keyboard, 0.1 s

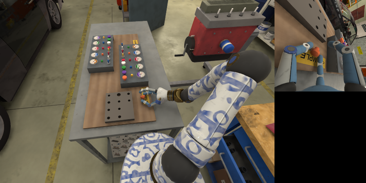R 37 636 450, -90 35 25, 6 -47 88, 46, tips 0 -31 147, 28 17 149, -26 15 147. Base. Camera 1542, 0 80 60, 100 0 0

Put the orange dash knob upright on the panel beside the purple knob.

> f2
